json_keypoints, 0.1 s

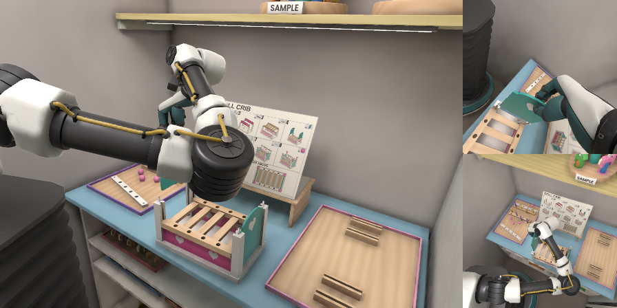R 375 -293 320, 0 0 -100, 31 95 0, 1, tips 15 38 124, 24 54 125, 6 53 126, -10 43 56, -22 42 51. Base. Camera -323 -604 601, 90 19 -40, 22 -98 3
{"arm": {"points": [374.9, -293.0, 439.8, 371.9, -302.9, 319.8, 378.3, -283.0, 319.9], "thumb": [15.3, 37.6, 124.2], "index": [23.7, 53.6, 125.4], "middle": [6.0, 53.5, 125.7], "ring": [-9.9, 43.2, 55.6], "little": [-22.1, 41.8, 50.9]}, "base": [0.0, 0.0, 0.000]}

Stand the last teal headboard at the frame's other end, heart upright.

{"arm": {"points": [374.5, -293.0, 432.4, 371.6, -302.5, 312.4, 377.8, -283.0, 312.5], "thumb": [16.2, 49.5, 119.9], "index": [22.6, 47.6, 123.5], "middle": [5.3, 47.1, 122.5], "ring": [-10.1, 43.0, 55.7], "little": [-21.7, 41.9, 51.0]}, "base": [-0.1, -0.2, 0.000]}
